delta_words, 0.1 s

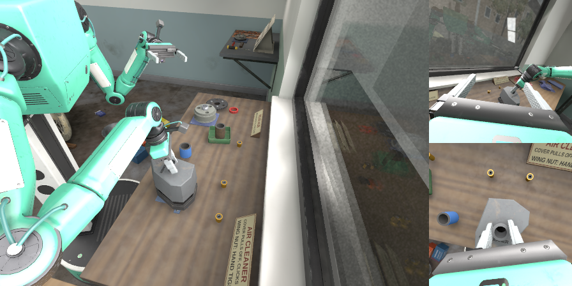R -124 523 505, 28 96 4, 14 0 -99, 34. L -163 296 857, 57 7 -82, -81 -14 -57, 110. Camera 1414, 2 64 77, 100 -2 0

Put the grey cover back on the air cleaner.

R down 7 close 9 L right 0 tipaway 0
